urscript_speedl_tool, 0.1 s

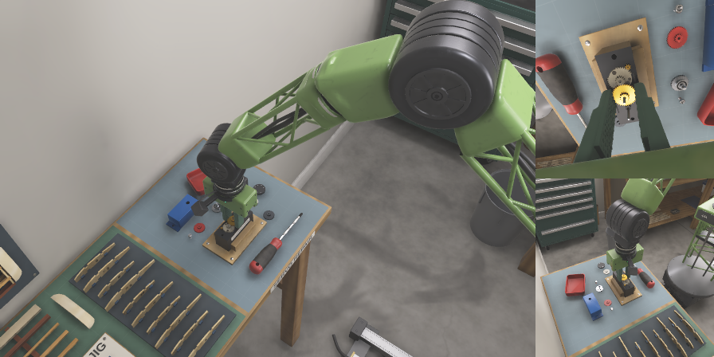R -87 966 629, 0 100 0, -82 0 57, 24. Base. Camera 1886, -1 79 62, 100 1 0

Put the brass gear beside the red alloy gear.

speedl(in_tool([0.003, 0.004, -0.085, 0.00, 0.00, 0.00]), a=5)
rq_move(254)
set_base([0.000, 0.000, 0.00])
